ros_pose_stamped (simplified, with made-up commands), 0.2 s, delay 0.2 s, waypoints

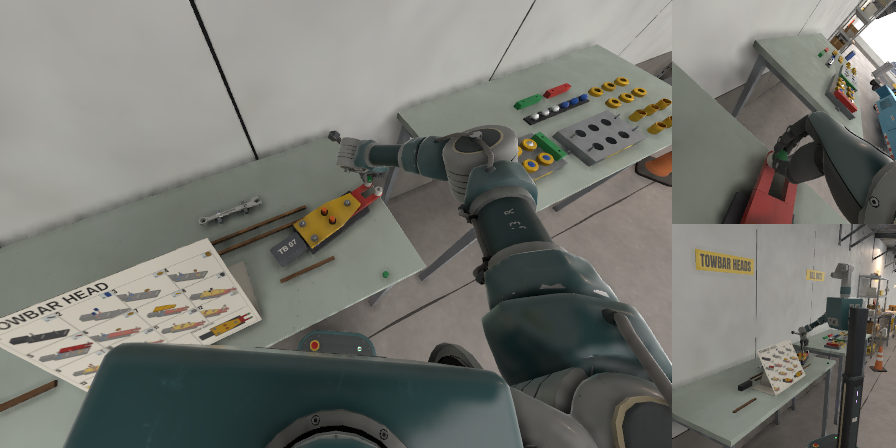R 652 -73 67, 3 1 -100, 65 -76 1, 9, tips 15 33 125, 23 55 125, 6 59 124, -10 43 56, -22 42 51. Base. Head 4 62. Camera 117 3 732, 46 3 -89, 7 -100 0
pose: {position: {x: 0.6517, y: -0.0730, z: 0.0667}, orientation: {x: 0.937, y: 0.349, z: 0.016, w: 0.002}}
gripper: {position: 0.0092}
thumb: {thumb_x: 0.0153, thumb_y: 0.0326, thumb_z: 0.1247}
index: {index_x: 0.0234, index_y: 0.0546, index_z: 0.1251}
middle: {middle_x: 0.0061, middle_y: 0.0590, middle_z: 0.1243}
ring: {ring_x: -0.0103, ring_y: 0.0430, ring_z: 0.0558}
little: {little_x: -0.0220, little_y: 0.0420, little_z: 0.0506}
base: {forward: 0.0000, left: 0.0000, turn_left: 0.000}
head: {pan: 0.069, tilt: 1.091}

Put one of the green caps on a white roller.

pose: {position: {x: 0.6510, y: -0.0732, z: 0.0638}, orientation: {x: 0.937, y: 0.349, z: 0.011, w: 0.001}}
gripper: {position: 0.0157}
thumb: {thumb_x: 0.0153, thumb_y: 0.0292, thumb_z: 0.1247}
index: {index_x: 0.0236, index_y: 0.0588, index_z: 0.1255}
middle: {middle_x: 0.0061, middle_y: 0.0625, middle_z: 0.1245}
ring: {ring_x: -0.0107, ring_y: 0.0425, ring_z: 0.0556}
little: {little_x: -0.0216, little_y: 0.0420, little_z: 0.0505}
base: {forward: 0.0000, left: 0.0002, turn_left: 0.000}
